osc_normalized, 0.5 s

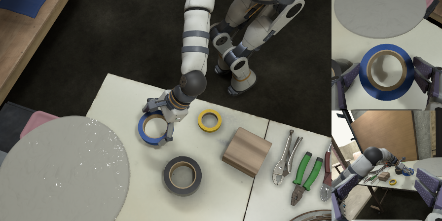R 325 27 340, 30 95 -7, 90 -31 -30, 120. L 604 401 78, 57 -5 -82, -8 -100 1, 109. Camera 630 749 921, -9 -41 -91, -91 41 -10

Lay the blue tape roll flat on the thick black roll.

[0.000, 0.000, 0.000, 0.000, 0.000, 0.000, -1.00, -0.054, 0.692, 0.104, 0.005, -0.002, 0.484, -0.63]
